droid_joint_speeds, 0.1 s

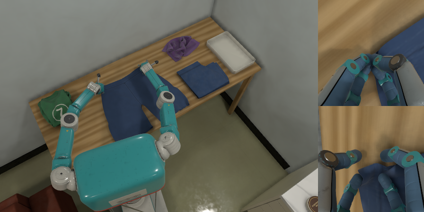R joints 69 32 -48 34 49 -46 -129, 768 -355 807, 65 -9 -75, -62 51 -60, 36, tips 0 -25 123, 25 0 123, 0 24 123, -25 0 123. L joints 90 8 -89 34 -99 46 -20, 694 -2 809, 52 -17 -84, 23 -92 33, 0, tips 0 6 122, 3 0 125, 0 -6 125, -10 0 119. Torso joints 362. Base. Camera -359 -82 2351, 45 -15 -88, -32 -95 0

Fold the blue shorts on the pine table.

[0.06, 0.01, 0.02, -0.04, 0.04, -0.04, -0.06, 0.68, 0.000, 0.000, 0.000, 0.000, 0.000, 0.000, 0.000, 0.000, 0.000, 0.000, 0.000, 0.000, 0.00, 0.02, -0.01, 0.04, -0.01, 0.00, 0.03, 1.00, 0.000, 0.000, 0.000, 0.000, 0.000, 0.000, 0.000, 0.000, 0.000, 0.000, 0.000, 0.000, 0.000, 0.000, 0.000, 0.00]
